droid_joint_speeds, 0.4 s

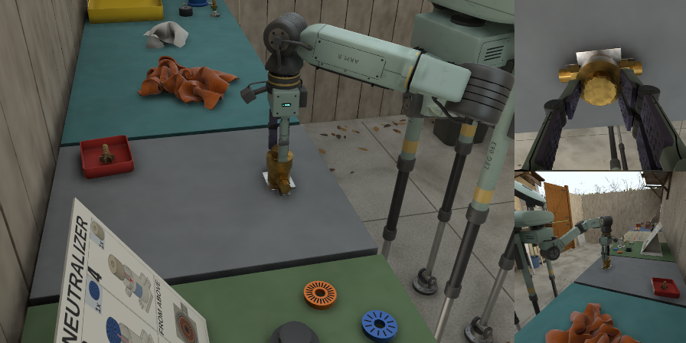R joints -62 114 73 108 62 98 -30, 656 13 938, 0 0 -100, -36 -93 0, 44. Torso joints 548. Base. Camera 1134 805 1484, -39 -74 -55, -89 46 2

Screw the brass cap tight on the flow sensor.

[0.00, 0.01, 0.00, 0.00, -0.01, -0.01, -1.94, 0.63, 0.000, 0.000, 0.000, 0.000]
